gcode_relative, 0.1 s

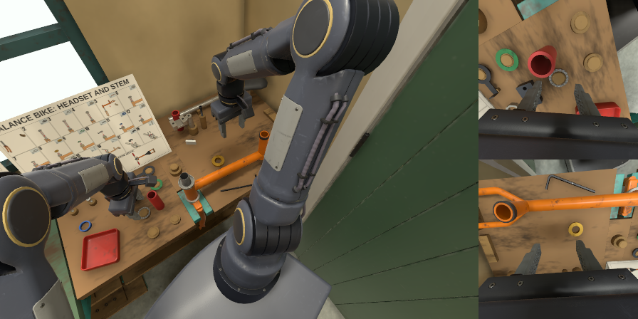R 330 -421 961, 0 -1 -100, 28 96 -1, 59. L 426 -72 841, 0 -1 -100, -68 73 0, 55. Base. Camera 16 -57 1513, 34 -43 -84, -78 -62 0

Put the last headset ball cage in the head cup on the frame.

T2 G91 G1 X-0.5 Y-0.4 Z-6.9
